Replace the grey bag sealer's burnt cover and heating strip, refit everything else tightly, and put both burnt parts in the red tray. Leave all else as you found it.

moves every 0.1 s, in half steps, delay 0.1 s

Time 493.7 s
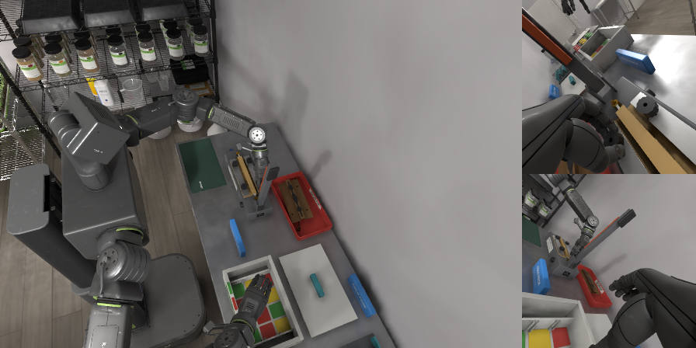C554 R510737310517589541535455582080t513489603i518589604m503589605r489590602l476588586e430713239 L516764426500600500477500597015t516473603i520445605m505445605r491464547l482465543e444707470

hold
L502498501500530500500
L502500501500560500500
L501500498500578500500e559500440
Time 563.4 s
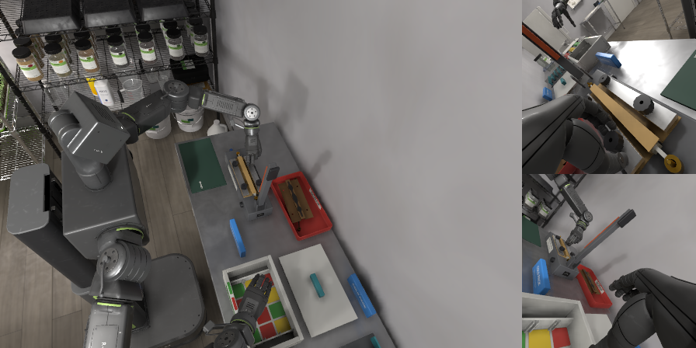C554 R510737310517589541535455582080t513489603i518589604m503589605r489590602l476588586e430713239 L507764455500600499487501599031t514482604i520438605m505438605r492466552l482467548e434704478

Lt499500500l501500501
Ll501500501
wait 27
L498464499501494498500
L496434492501488498500
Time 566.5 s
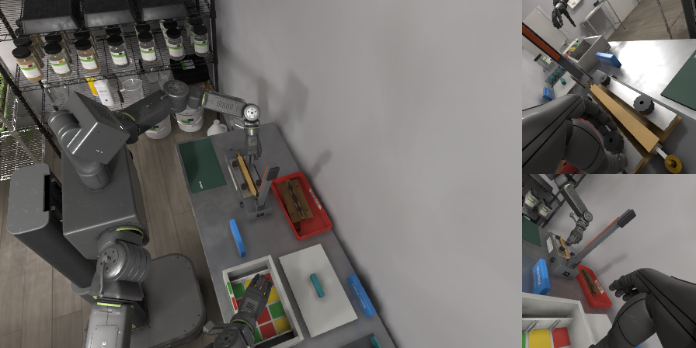C554 R510737309517589541535455582080t513489603i518589604m503589605r489590602l476588586e430713239 L507764454500600500487500599031t513483605i520439606m505439605r492466555l482467550e434704478

L492432454501472498500e475460521
L486458412500460500500e470464519
L479488377500450500500
L477506363499448502500
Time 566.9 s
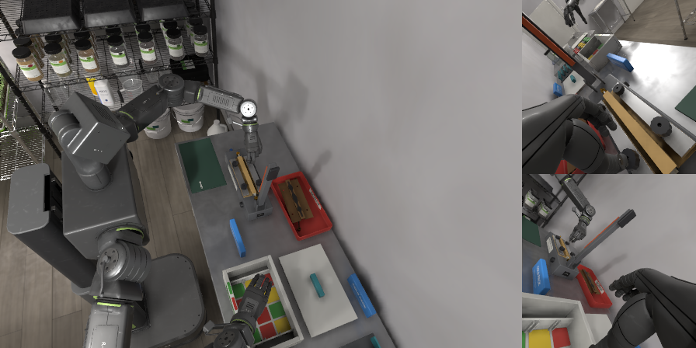C554 R510737310517589541535455582080t513489603i518589604m503589605r489590602l476588586e430713239 L506755449500600501475499597031t513483605i520439606m505439605r492466555l482467550e430698481

L478518366497448500500
L480528378496454499500e515478492
L485540416497466497500
L489548454498478499500t500497500i500504500m500502500
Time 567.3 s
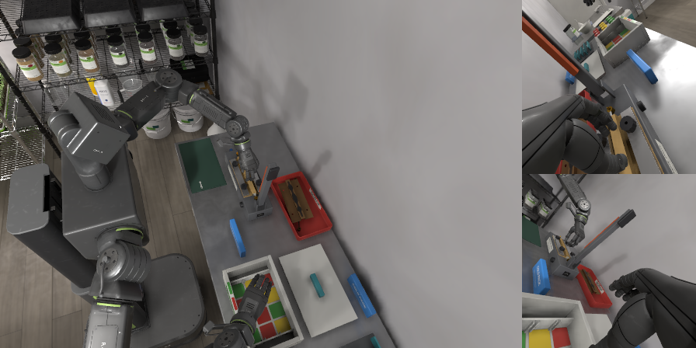C554 R510737309517589542535455582080t513489603i518589604m503589605r489590602l476588586e430713239 L503757427499600501447499585031t513483605i520439606m505439605r492466555l482467550e429695481

L494538485498490499500t500491500i500506500m500508500
Lt500492500i500507500m500510500
Lt500495500i500507500m500505500
Lt500499499i500502499m500500499
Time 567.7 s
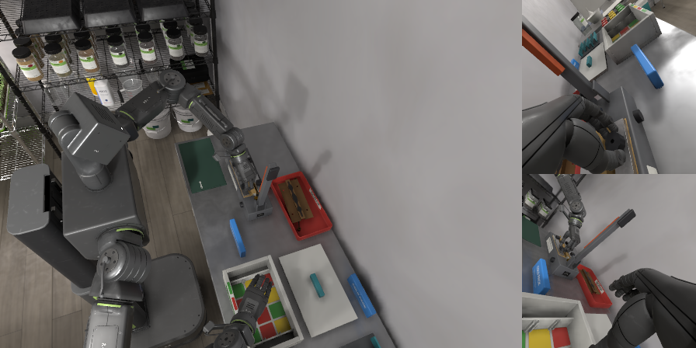C554 R510737309517589541535455582080t513489603i518589604m503589605r489590602l476588586e430713239 L502764421500600500439500579020t513477605i520444606m505445605r492466555l482467550e431695480

Lt501488496i499506497m500505497r500500499l500500499
Lt502478492i498511496m500510496r500500497l500500498
hold
Lt501481494l501500498
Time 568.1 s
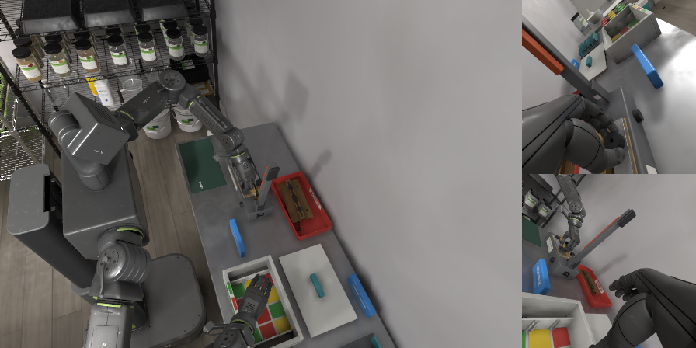C554 R510737309517589542535455582080t513489603i518589604m503589605r489590602l476588586e430714239 L502764421500600500439500580017t513475604i520446605m505445605r492466553l482467548e431695480

Lr500500498l501499498
Lr500500498
Lr500500498l500500498
L499500502502524501500t502476490i498513495m499512495r500500498l500500498
L497502503502560501500t502474489i498514495m499513494r500500498
L500500503500596500500r500500498l500500498
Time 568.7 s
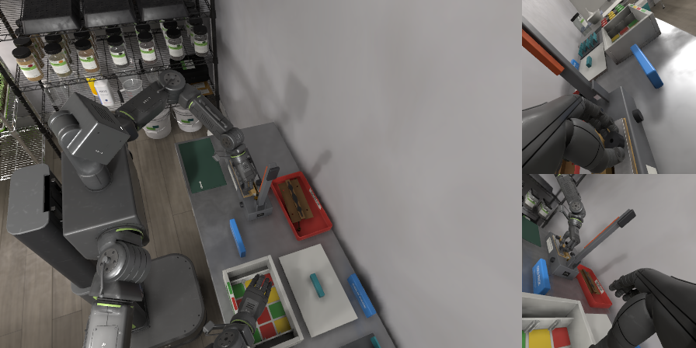C554 R510737309517589542535455582080t513489603i518589604m503589605r489590602l476588586e430714239 L502764421500600500441500581016t514475604i520446605m505445605r492466550l482467545e432695480

L500500503497614500500t501471487i498517494m500514494r500499498l500499499e552540463
L499500502497596500500t498469484i498520492m500515493l500499499
L496500499497560500500t497466481i497523491m500516492
Lt496466481r499499499l500499499
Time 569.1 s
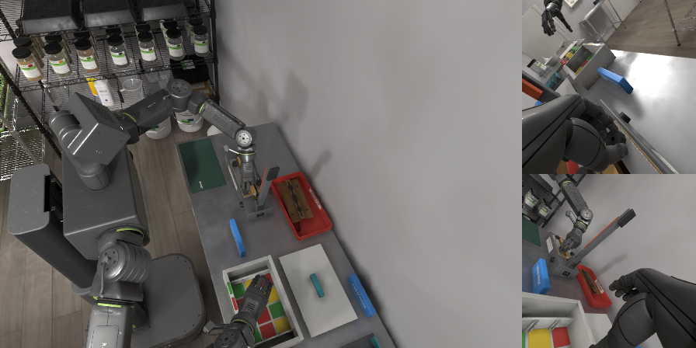C554 R511737309517589541535455582080t513489603i518589604m503589605r489590602l476588586e430713239 L503764421500600500493500600015t519473604i520444606m504448604r492465548l482466544e439702475

Li497523490
Lt494467482i500524490
hold
Lt493469484i493517494m502513493r500499500
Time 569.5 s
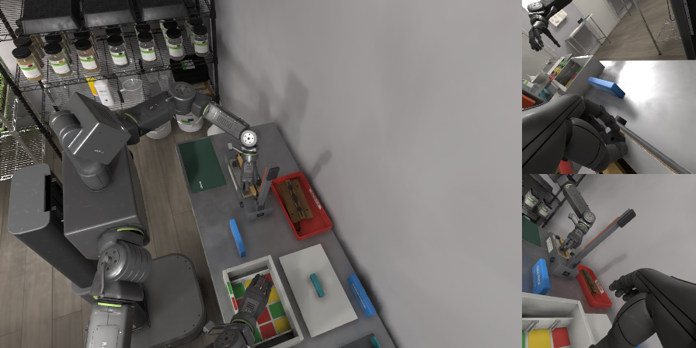C554 R510737310517589541535455582080t513489603i518589604m503589605r489590602l476588586e430714239 L502764421500600499504501600012t520472603i525447605m503448604r491465547l482465543e440703474

Lt496481492i494510496m501508496
Lt499496499i499501499m500502499r500501500
Lt500501500i501500499m500499500r500501500
Lt500501500i501499500m500498500
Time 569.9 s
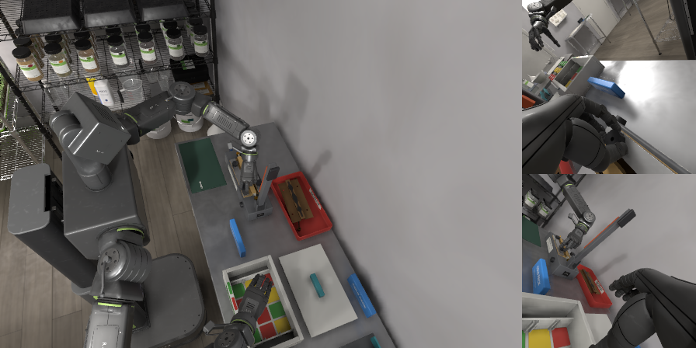C554 R510737310517589542535455582080t513489603i518589604m503589605r489590602l476588586e430714239 L502764421500600499504501600013t520473604i524447605m502448604r491464547l482465543e440703474

Lt499501500i501498500m500498500
Lt499502500i501498500m500497500
Lt497507500i499493500m501492500r500500501l500501502
Lt494508500i497494500m501490500r500501503l500501503
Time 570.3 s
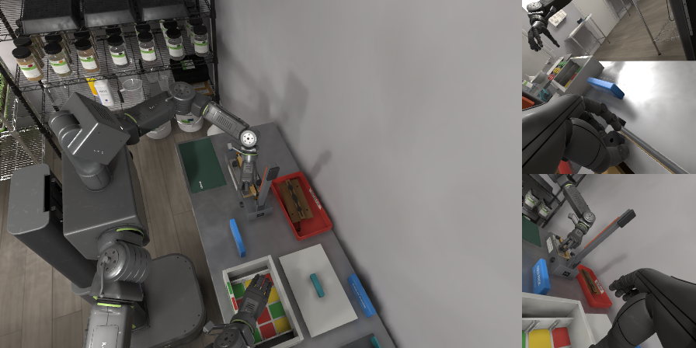C554 R510737309517589542535455582080t513489603i518589604m503589605r489590602l476588586e430714239 L502764421500600500504500600018t520476604i526445605m502446604r491465547l482465543e440703474

Lm502493501r500501506l501502504
Lt496502501i496499501m502499501l501501504
Ll500500503
Lt499499500r500500502l500500502
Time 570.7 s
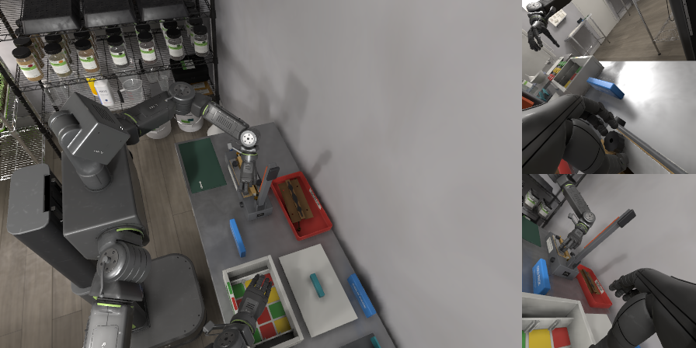C554 R510737309517589542535455582080t513489603i518589604m503589605r489590602l476588586e430714239 L502764421500600500504500600033t514483604i522439605m504437605r492466552l482467547e440703474

Li499500500r500500502
Ll500500501
Ll500500501
Lr500500501
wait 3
Re500486500 L497486500e501486498
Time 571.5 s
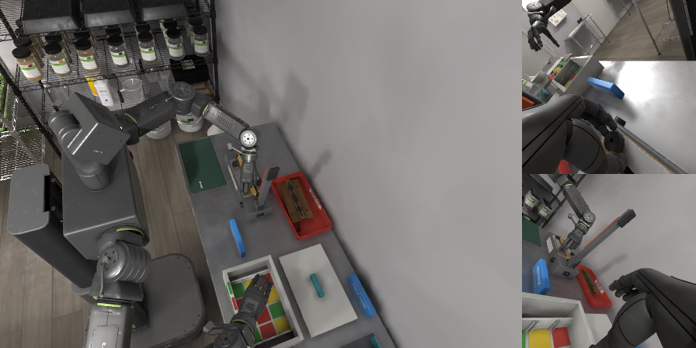C554 R510737309517589542535455582080t513489603i518589604m503589605r489590602l476588586e430714239 L502764421500600500504500600031t513482604i520439606m505439605r492466555l482467550e440703474

L497478500
L497478500
hold
L497494500
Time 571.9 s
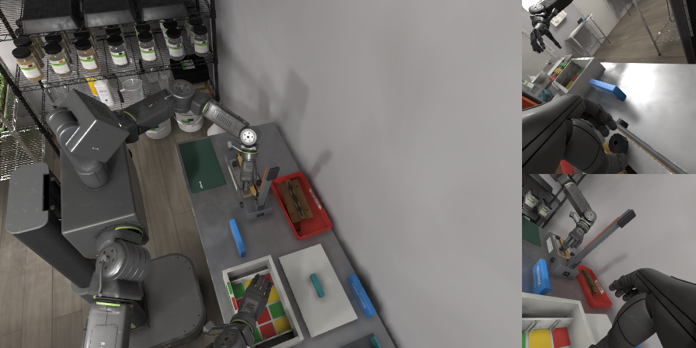C554 R510737309517589542535455582080t513489603i518589604m503589605r489590602l476588586e430712239 L502761421500600500504500600031t513482604i520439606m505439605r492466555l482467550e440700474

hold
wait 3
Lt499502501i499498501m500502499
Lt499509502i498490502m500511493
Lt499518501i496480500m499523477
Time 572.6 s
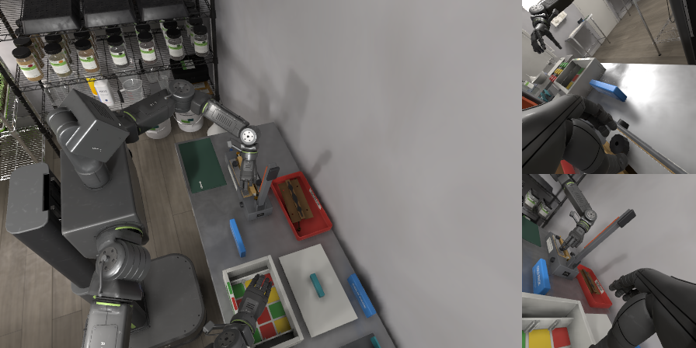C554 R510737309517589542535455582080t513489603i518589604m503589605r489590602l476588586e430712239 L502761421500600500504500600031t513483604i520438606m505439605r492466555l482467550e440700474

Lt500523499i494477498m500522468
Lt501520497i495482496m500511470
Lm500503481
Lm501501492
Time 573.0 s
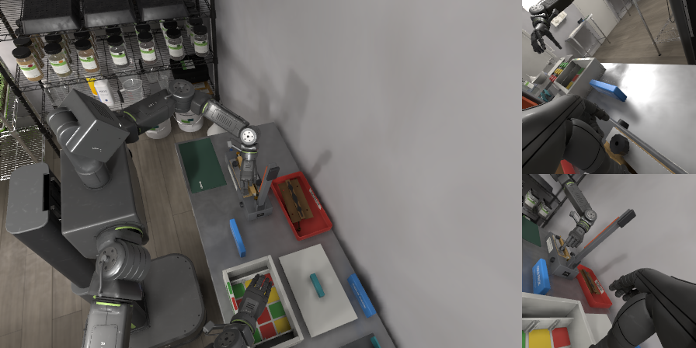C554 R510737309517589542535455582080t513489603i518589604m503589605r489590602l476588586e430712239 L502761421500600500504500600054t512506605i514414605m504463573r492466555l482467550e440700474

Li499499500m501501495
hold
hold
hold
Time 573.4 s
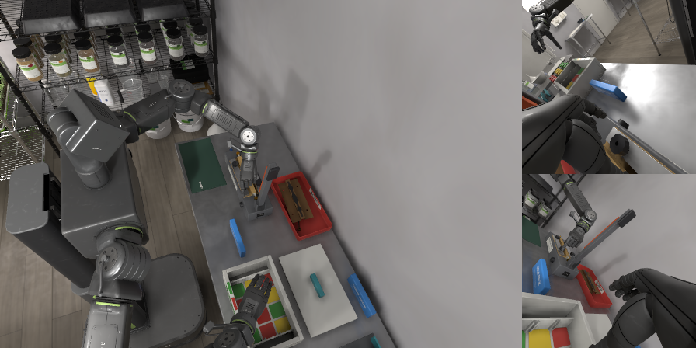C554 R510737309517589542535455582080t513489603i518589604m503589605r489590602l476588586e430712239 L502761421500600500504500600061t513511603i513410604m505464563r492466555l482467550e440700474

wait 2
L505472510500482500500
L516450521500460500500
L536452547501434498500
L554478567500416500500t499492501i500503501e476476519
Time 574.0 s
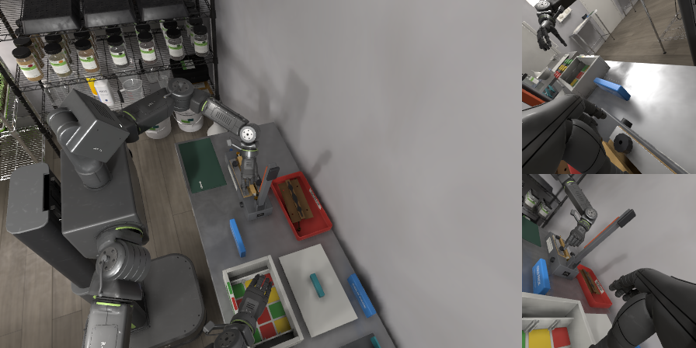C554 R510737309517589542535455582080t513489603i518589604m503589605r489590602l476588586e430712239 L503757422500600500496500600061t513511603i513411604m506464562r492466555l482467550e439698475

L568504581500406500500t499487502i500508502e478482513
L574516586500404500500t500484501i500511501e489484507
L575518587501402498500t500487500i500512500e499486502
L575518587501402498500t500489500i500511500e508480494
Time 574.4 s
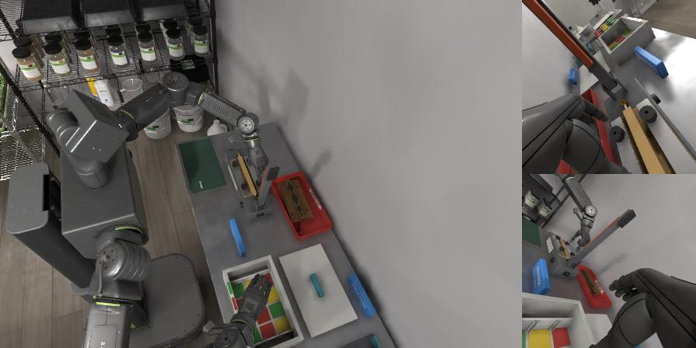C554 R510737310517589541535455582080t513489603i518589604m503589605r489590602l476588586e430712239 L513756434499600500448500585045t512499605i513419606m506464562r492466555l482467550e435695478

L574518586500402497500t500488500i500512500e520472486
L571526584501402498500t500492500i500513500e535468474
L557548569503402497500t500496500i500512500e541480470
L542570549503408497500t500498500i500505500e539506470
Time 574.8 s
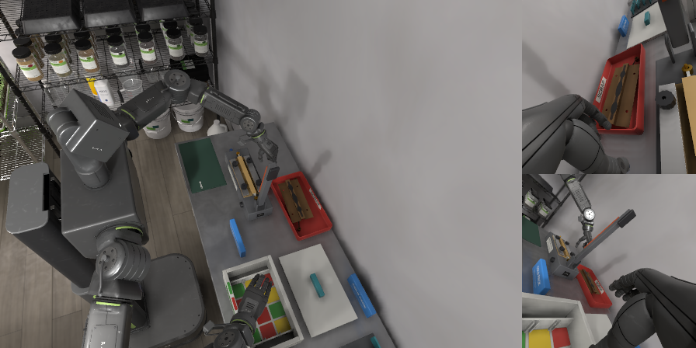C554 R510737309517589541535455582080t513489603i518589604m503589605r489590602l476588586e430712239 L526759448499600499410499544024t513485605i513434605m506464562r492466555l482467550e438691476

L522578527503434497500t500497500i500504500e531532479
L509570511t500496500i500502500
L500548506501486498500i500504499
Lt501489497i502512497m500499498r500500498l501500499
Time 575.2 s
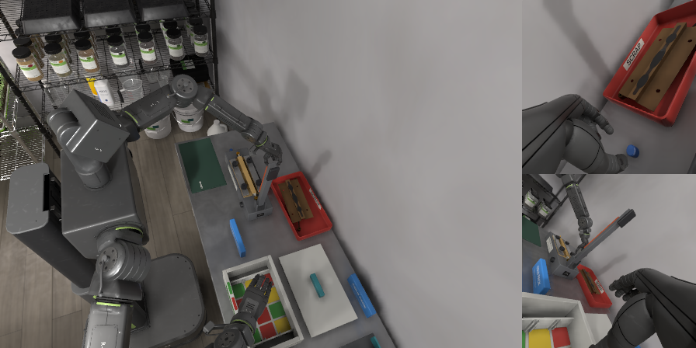C554 R510737309517589541535455582080t513489603i518589604m503589605r489590602l476588586e430712239 L532771454499600500400499503017t513482605i513441605m506464562r492466555l482467550e443694472

Lt500499500i500499500m500499500r500501500l501500500
Li499496501r500500501
Lr500500501
hold
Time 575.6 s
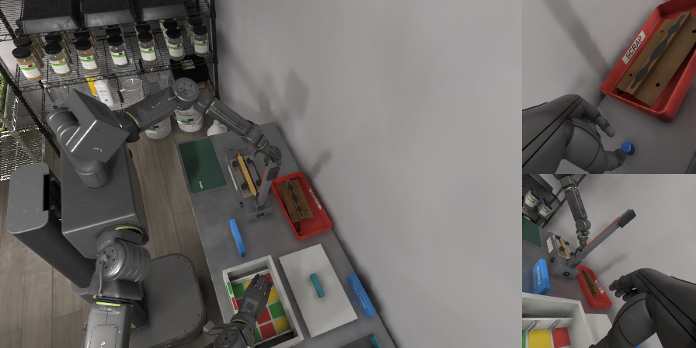C554 R510737309517589542535455582080t513489603i518589604m503589605r489590602l476588586e430712239 L532774455500600500400500501012t513478604i513443605m506463562r492467555l482467549e444696472

hold
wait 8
L498518499
L498536499
L497546497
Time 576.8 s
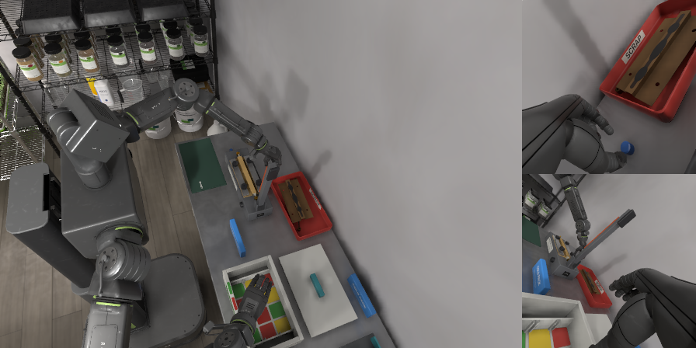C554 R510737309517589542535455582080t513489603i518589604m503589605r489590602l476588586e430712239 L532775454500600500400500501015t512480605i512441605m506463562r492466556l482467550e444696471

L496540499
L497526500
hold
hold
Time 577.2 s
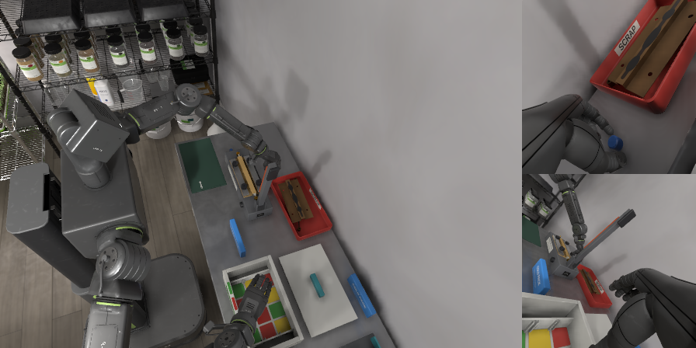C554 R510737309517589541535455582080t513489603i518589604m503589605r489590602l476588586e430712239 L532782454500600500400500501015t512480605i512442605m506463562r492466556l482467550e445700470

Lt500496500i500503500
Lt500494500i500505500
Lt500494500
Lt500494500i501506500
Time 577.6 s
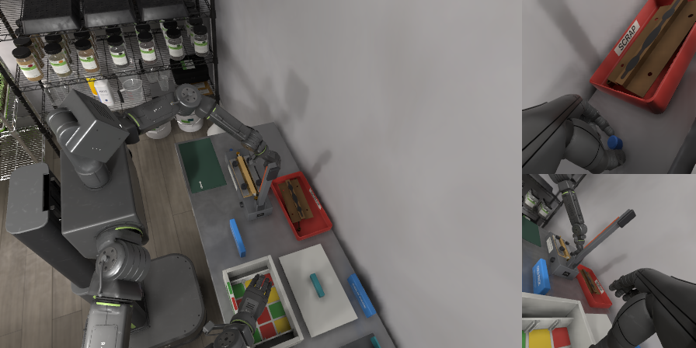C554 R510737309517589542535455582080t513489603i518589604m503589605r489590602l476588586e430712239 L532782454500600500400500501010t512476605i512444605m506463562r492466556l482467550e445701470

Lt500495500i501506500
Lt500495500i501506500
Lt500498499i500503499
Lt501493498i501507498m500501499r500500499
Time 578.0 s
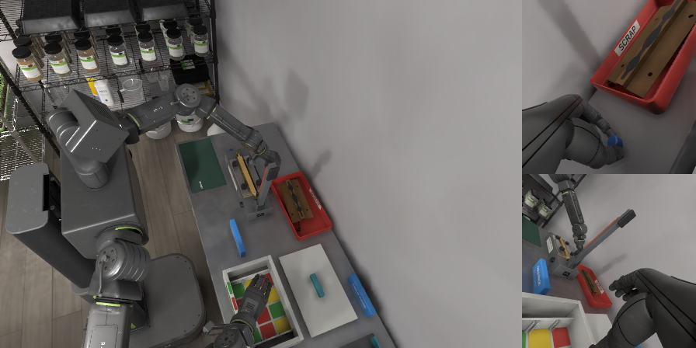C554 R510737309517589542535455582080t513489603i518589604m503589605r489590602l476588586e430712239 L532782454500600500400500501005t512473605i513447606m506463562r492466556l482467550e445701470

Lt501489496i502511496m500500497r500500497l500500498
Lt501487496i502512496
Li502513496m500500497
Lm500500497r500500498l501500498
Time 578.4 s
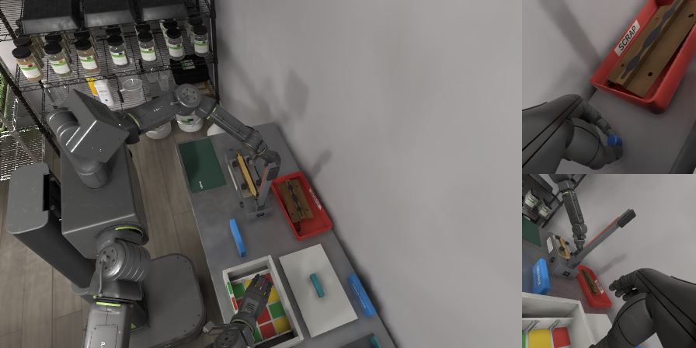C554 R510737309517589542535455582080t513489603i518589604m503589605r489590602l476588586e430712239 L532782454500600500400500501003t512471604i513448605m506463560r492466553l482467548e445701470

Lt502488496r500500498
Lm500500497r500500498l500500498
hold
Lm500500498r500500498l500500498
Lm500500498r500500498
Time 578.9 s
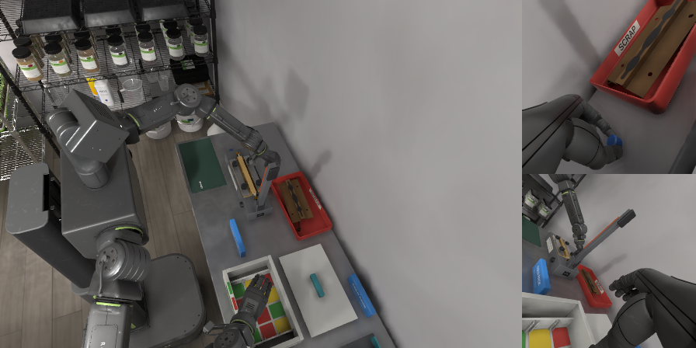C554 R510737309517589542535455582080t513489603i518589604m503589605r489590602l476588586e430712239 L532782454500600500400500501003t512471604i513449606m506463556r492467551l482467546e445701470

hold
hold
L496468502m500499498r500499499l500499499
L496434499500498500500
Re504500501 L493396489500496500500e484436515
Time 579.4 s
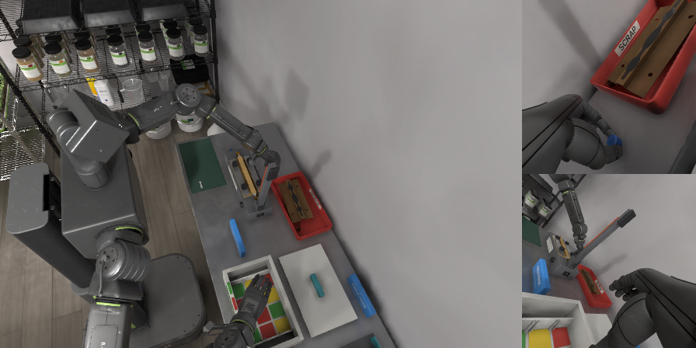C554 R510737309517589542535455582080t513489603i518589604m503589605r489590602l476588586e430712239 L532780454500600500400500501003t512471604i513449606m506462553r492466549l482466544e445700470

L486386473500492500500e483428514
L474400441500490500500r500499499l500499499e488434508
L463426411500488500500e494448500
L454450390500488500500
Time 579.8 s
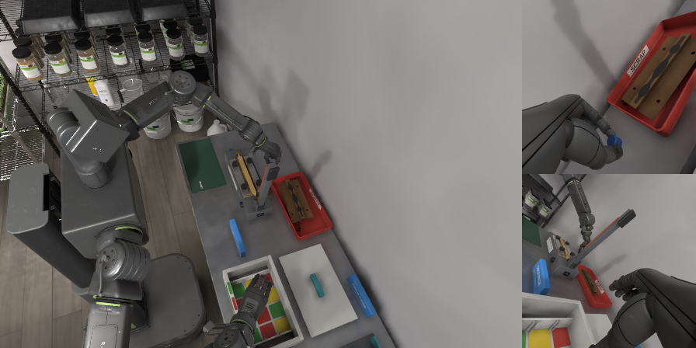C554 R510737309517589542535455582080t513489603i518589604m503589605r489590602l476588586e430712240 L530763449500600500400500497003t512471604i513449606m506462552r492465548l482465543e442690473

L450464379500488500500
L449470375499488502500r499499499
L447474374499490502500
L449484378499490502500e537484463
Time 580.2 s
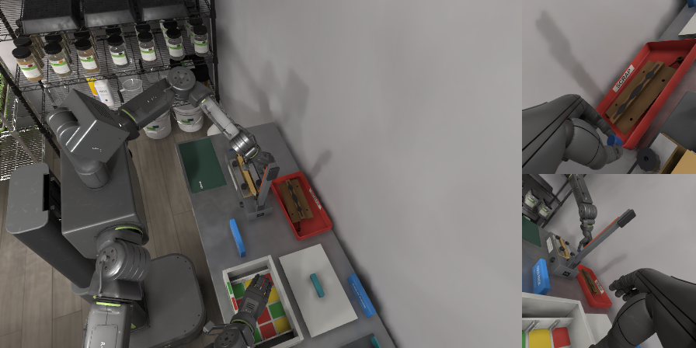C554 R510737309517589542535455582080t513489603i518589604m503589605r489590602l476588586e430712240 L522756429500600500401500489003t512471604i513449606m506462552r492465547l482465543e443684471

L454496390500490500500
L465518421
L478534452500496500500
L488532480
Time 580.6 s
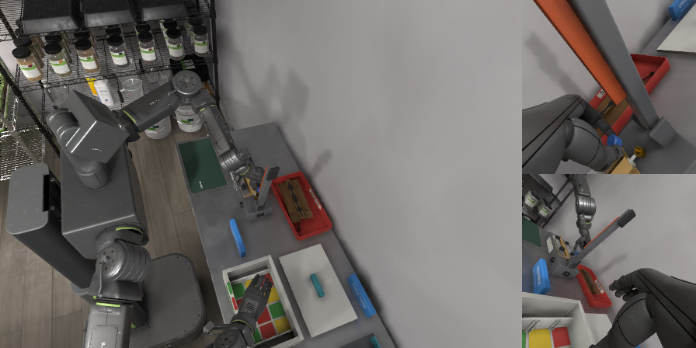C554 R510737309517589542535455582080t513489603i518589604m503589605r489590602l476588586e430712240 L515756411500600501401500484003t512471604i513449606m506462552r491464547l482465543e449683465

hold
hold
hold
hold
hold
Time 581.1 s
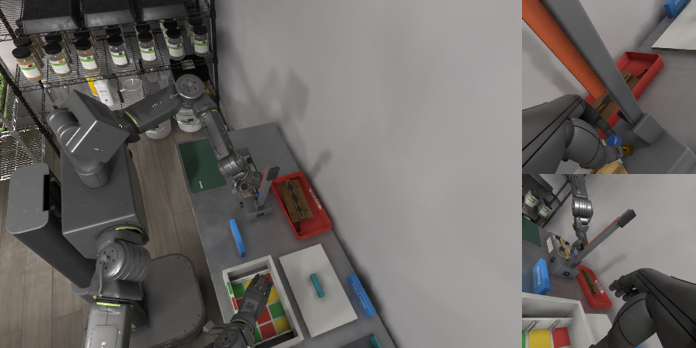C554 R510737309517589542535455582080t513489603i518589604m503589605r489590602l476588586e430712239 L514760410500600500401500484003t512471604i513449606m506462552r491464547l482465543e451686464

hold
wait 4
Lt503489496i502513495
hold
hold
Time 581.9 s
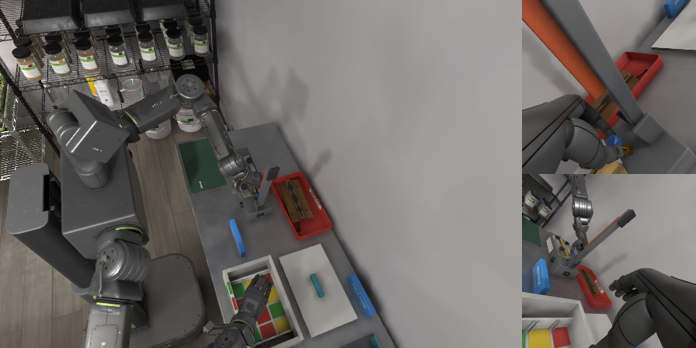C554 R510737309517589542535455582080t513489603i518589604m503589605r489590602l476588586e430712239 L514760410500600500401500484004t513472604i513449605m506462552r491464547l482465543e451686464

L497504500
L496512499
L494520500
L494522500
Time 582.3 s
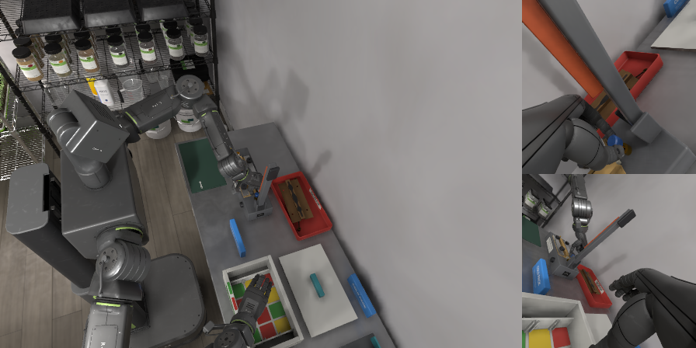C554 R510737309517589542535455582080t513489603i518589604m503589605r489590602l476588586e430712239 L514761409500600500401500484004t514472604i513450605m506462552r491464547l482465543e451686464

L496516502498498499500
L497508500
hold
L497500500500500500500
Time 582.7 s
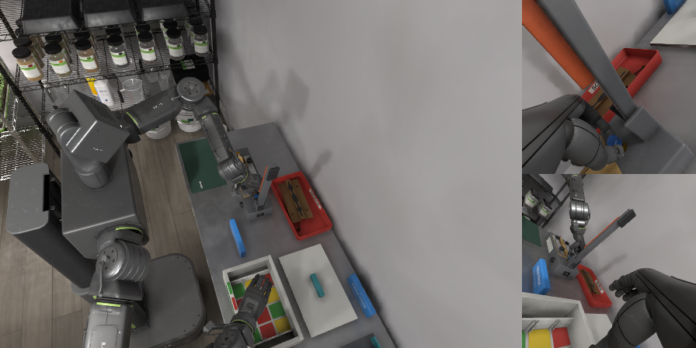C554 R510737309517589541535455582080t513489603i518589604m503589605r489590602l476588586e430712239 L514764410500600500401500483004t514472604i513449605m506462552r491464547l482465543e451689464

hold
Lt501488497i502512496
hold
Lt500492498i501508498
L497498500t500498499i500502499
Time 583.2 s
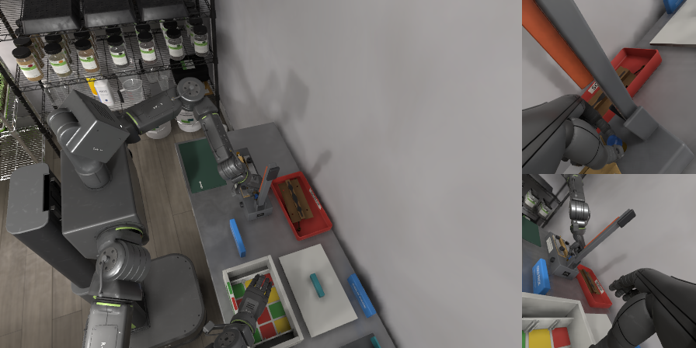C554 R510737309517589542535455582080t513489603i518589604m503589605r489590602l476588586e430712240 L514764409500600500401500483004t513472605i513449605m506462552r491464547l482465543e452689464

Lt501501500i500499500
Lt501502500
L497496500t501502500i500499500
L499488502t501502500i500498500
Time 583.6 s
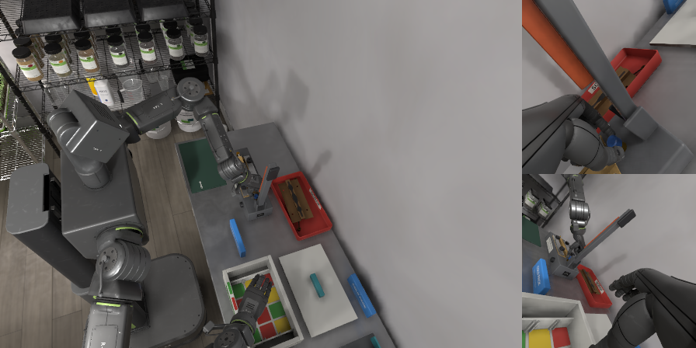C554 R510737309517589542535455582080t513489603i518589604m503589605r489590602l476588586e430712239 L514764409500600500401500483007t513474605i513447605m506462552r491464547l482465543e452689464

L499480502t500503500i500497500
L500476503m500500501r500501501l500500501
L497476503m500501505r500502503
Lt500501500r500501505l501502504
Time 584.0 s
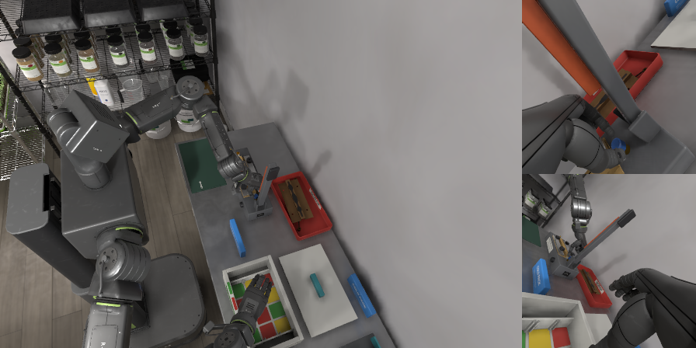C554 R510737309517589542535455582080t513489603i518589604m503589605r489590602l476588586e430712239 L514761409500600500401500483011t513477605i513444605m506462553r491465547l481465543e451688464

Lm499500505l501503504
Lm499499503r500500502l500501504
L499498502t499495500i500504500m500501505r500500504l500500504
Li500506500m500501504
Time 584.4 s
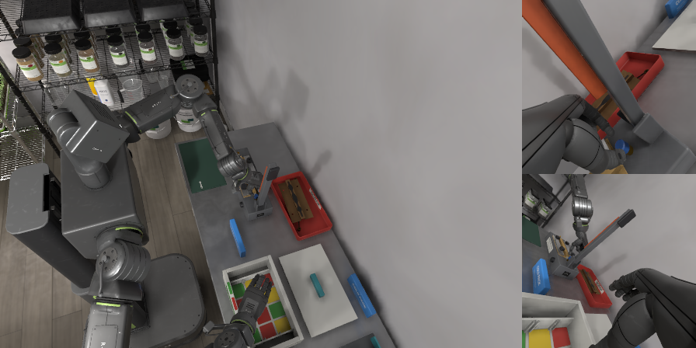C554 R510737309517589542535455582080t513489603i518589604m503589605r489590602l476588586e430712239 L514759410500600500401500483011t513477605i513444606m505462559r491466552l482467547e451686464

Lt499495500r500500503
Lt500495500i501506500
Lt500495500i501506500
Lt500495500i500506500
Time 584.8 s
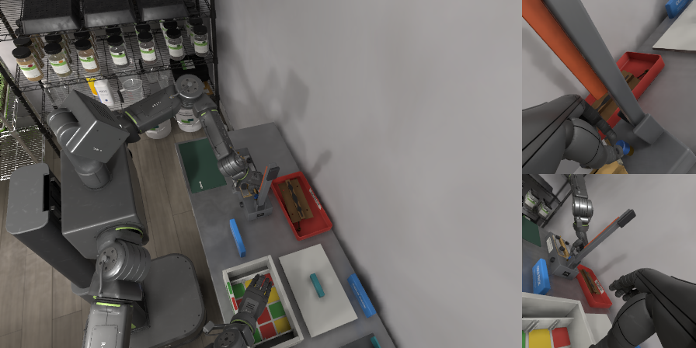C554 R510737309517589542535455582080t513489603i518589604m503589605r489590602l476588586e430712239 L514759410500600500401500483001t512471605i513451606m505464562r491466555l482467550e451686464

Lt500495500i500506500
Lt500495500
L497500500t500495498i501507498
L497504500t501491497i502509497m500500498r500500498l500500498e504496495
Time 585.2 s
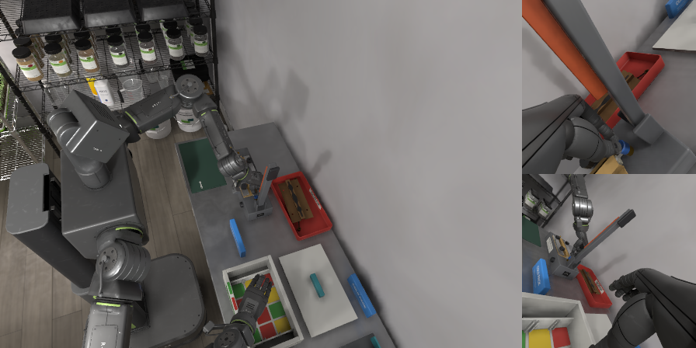C554 R510737309517589542535455582080t513489603i518589604m503589605r489590602l476588586e430712239 L514759410500600500401500483000t512466605i514457606m505464562r491466555l482467550e451686464

L497508500t501494498i501505498
L499510502t501494498i501505498m500500497r500500498
L497512500t501495499i500504499r500500498l501500498
L497512500t500497499i500499500m500500499r500500499l501500500
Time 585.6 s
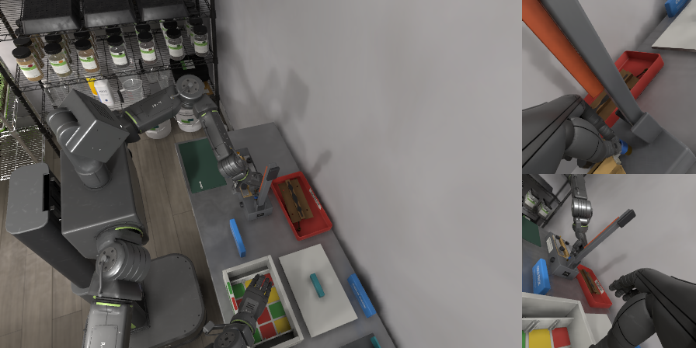C554 R510737309517589542535455582080t513489603i518589604m503589605r489590602l476588586e430712240 L514761409500600500401500483000t512467605i515459605m505463560r491466553l482467548e451686464

L496514502t501489497i501508497
L497518503t501488497i501509497m500500499l500500499
L497522503i502510496m500500498r500499499
L497526503t502487496i502511496r500499498l500500498
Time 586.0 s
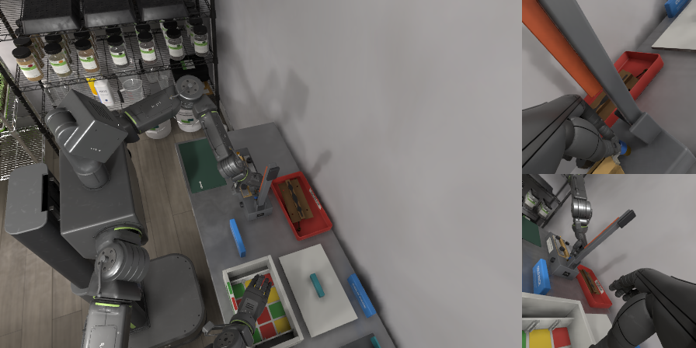C554 R510737309517589542535455582080t513489603i518589604m503589605r489590602l476588586e430712240 L514761409501600500401501483000t511467605i514458605m505463559r491466552l482467547e451687464

L497528503t502486495i502513495m500500498r500500498
L496528502t502485494i502514494m500500497r500500498l500499498
hold
Lm500500498r500499498l500499498
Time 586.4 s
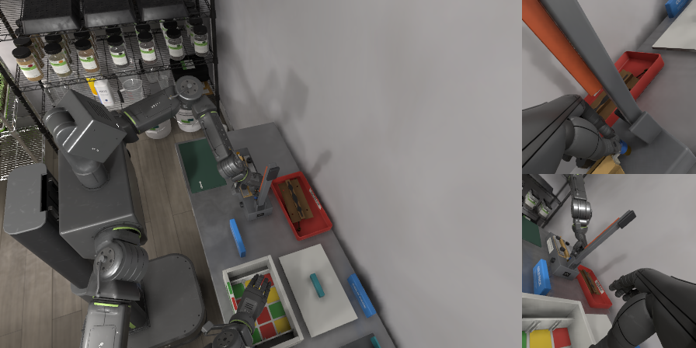C554 R510737309517589542534455582080t513489603i518589604m503589605r489590602l476588586e431712239 L514761409501600500401501483000t511466605i515459605m505463555r492466550l482466545e451687463

hold
Lm500499498r500499498
hold
L496526505t504483494i503515494l500499499
L495510506t504480492i503517492
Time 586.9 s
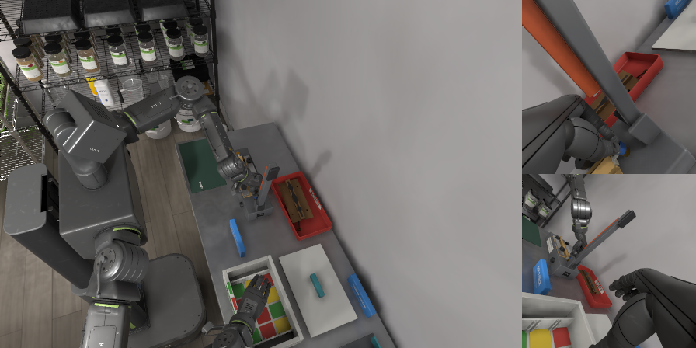C554 R510737309517589542535455582080t513489603i518589604m503589605r489590602l476588586e430712239 L514761409501600500401501483000t510466605i514459605m505463553r492464548l482466543e452688463

L495494506
L496490505t504487495i502510495m500500502r500500501l500500501
Lt502501499i499496500m500501506r500501504l500501503
Lt503512500i498485501r500502507l501503505
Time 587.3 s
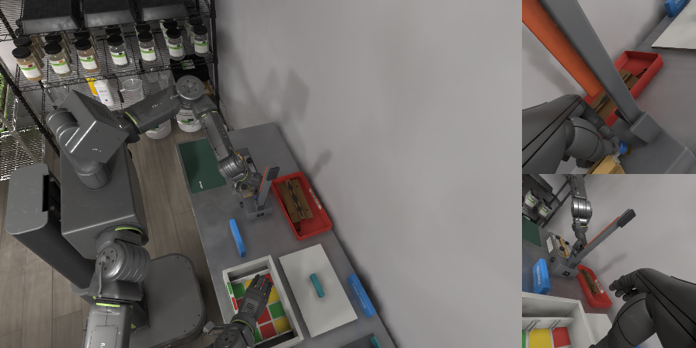C554 R510738309517589542535455582080t513489603i518589604m503589605r489590602l476588586e431712239 L514761410500600500401500483000t509465605i515460605m505462553r492464548l481465543e451687464

Lt503513500i498485500m500500505l501502504
Lt501511500m500500505
Lm500501503r500500502l500500501
Lm500500502l500500501
